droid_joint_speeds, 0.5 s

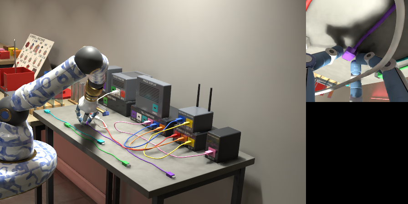R joints 49 51 77 122 -38 38 -135, 438 180 19, 1 48 -88, -100 -2 -2, 16, tips 0 -34 147, 6 3 145, -7 2 146. Torso joints 414. Base. Camera -424 -1419 653, 59 75 -28, 80 -60 6

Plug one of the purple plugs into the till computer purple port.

[-0.01, 0.01, -0.02, 0.00, -0.02, -0.02, 0.00, 0.91, 0.000, 0.000, -0.002, 0.000, 0.000, 0.000, 0.000, 0.000, 0.000, 0.000, 0.000, 0.000, 0.000]
